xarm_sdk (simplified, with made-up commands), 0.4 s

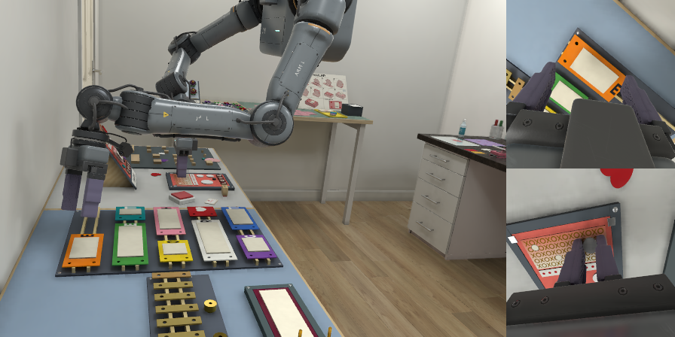R 306 -127 844, 0 0 -100, 0 -100 0, 19. L 567 390 927, 13 30 -95, 45 -87 -21, 94. Base. Camera 475 1273 1276, -27 -92 -27, -96 25 10
right.set_servo_cartesian([306.4, -127.0, 843.5, -179.9, 0.1, -0.1])
right.set_gripper_position(167)
left.set_servo_cartesian([566.7, 390.0, 926.7, -167.5, -14.3, 24.0])
left.set_gripper_position(850)
base.move(0.0, 0.0, 0.0)

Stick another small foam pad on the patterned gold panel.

right.set_servo_cartesian([306.5, -127.0, 843.7, -179.8, 0.1, 0.0])
right.set_gripper_position(363)
left.set_servo_cartesian([566.5, 390.1, 926.5, -167.5, -14.3, 24.0])
base.move(-0.2, -0.2, 0.0)
